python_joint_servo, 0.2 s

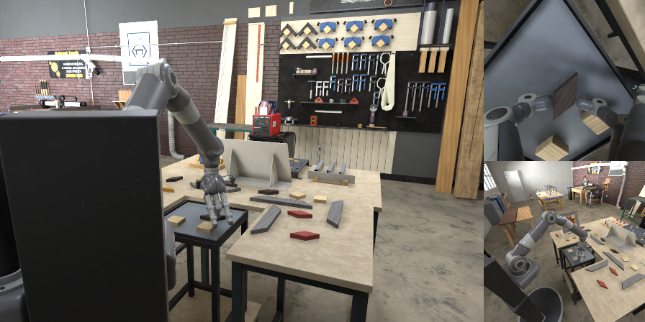R joints 13 52 -19 85 3 56 119, 612 -270 19, -5 -1 -100, -98 -17 5, 40, tips 0 -33 158, 30 124 157, 0 30 160, -30 122 159. Torso joints 800. Base. Camera -585 -112 543, 95 -22 -24, -22 -97 1
arm.servo_j([0.220, 0.912, -0.325, 1.488, 0.045, 0.973, 2.074])
arm.gripper.move(0.040)
arm.move_thumb(0.000, -0.033, 0.158)
arm.move_index(0.030, 0.124, 0.157)
arm.move_middle(0.000, 0.030, 0.160)
arm.move_ring(-0.030, 0.122, 0.159)
torso.move(0.800)
base.move(0.000, 0.000, 0.000)

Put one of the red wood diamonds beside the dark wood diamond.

arm.servo_j([0.221, 0.882, -0.335, 1.497, 0.032, 0.999, 2.060])
arm.gripper.move(0.041)
arm.move_index(0.030, 0.124, 0.158)
arm.move_middle(0.000, 0.031, 0.160)
arm.move_ring(-0.030, 0.124, 0.157)
